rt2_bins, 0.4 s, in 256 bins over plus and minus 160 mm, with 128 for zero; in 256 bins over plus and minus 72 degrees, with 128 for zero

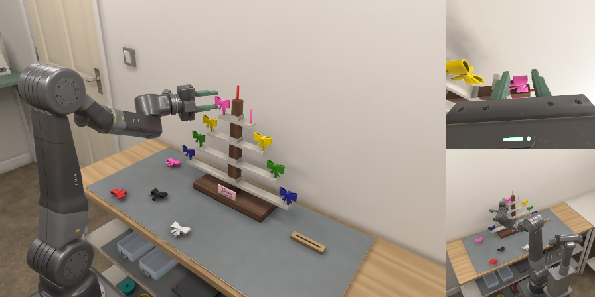R 652 -11 383, 87 -50 0, 0 0 100, 39. Base. Camera -160 -703 773, 69 55 -48, 63 -78 2

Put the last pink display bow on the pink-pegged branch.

0 113 137 128 128 128 128 165 128 128 128
